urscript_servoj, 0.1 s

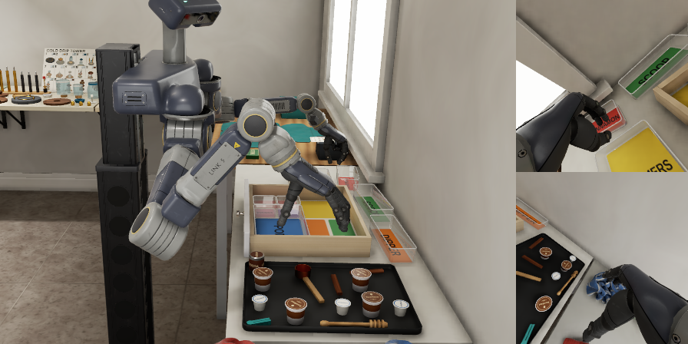R joints 94 70 -41 101 78 -104 -7, 350 -487 1069, 0 0 -100, 100 0 0, 96, tips 15 -12 123, 21 106 124, 4 106 125, -13 107 122, -28 104 102. L joints 75 72 -80 74 75 -57 -9, 550 465 889, 2 0 -100, -100 7 -2, 16, tips 15 -31 125, 23 -62 125, 6 -62 125, -10 -40 66, -21 -39 59. Torso joints 542. Base. Camera 211 -1525 1531, 3 94 -33, 100 -2 2
servoj([1.6419, 1.2145, -0.7070, 1.7656, 1.3675, -1.8065, -0.1266]) # right
rq_move(0) # right
set_thumb([0.015, -0.012, 0.123]) # right
set_index([0.021, 0.106, 0.124]) # right
set_middle([0.004, 0.106, 0.125]) # right
set_ring([-0.013, 0.107, 0.122]) # right
set_little([-0.028, 0.104, 0.102]) # right
servoj([1.3114, 1.2483, -1.3884, 1.2970, 1.3043, -0.9930, -0.1521]) # left
rq_move(213) # left
set_thumb([0.015, -0.031, 0.125]) # left
set_index([0.023, -0.062, 0.125]) # left
set_middle([0.006, -0.062, 0.125]) # left
set_ring([-0.010, -0.040, 0.066]) # left
set_little([-0.021, -0.039, 0.059]) # left
set_torso([0.542])
set_base([0.000, 0.000, 0.0000])

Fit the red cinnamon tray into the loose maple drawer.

servoj([1.6421, 1.2161, -0.7057, 1.7651, 1.3689, -1.8077, -0.1262]) # right
servoj([1.2302, 1.2785, -1.3510, 1.0748, 1.4167, -0.9896, -0.3460]) # left
set_thumb([0.015, -0.031, 0.124]) # left
set_index([0.024, -0.063, 0.126]) # left
set_ring([-0.010, -0.041, 0.066]) # left
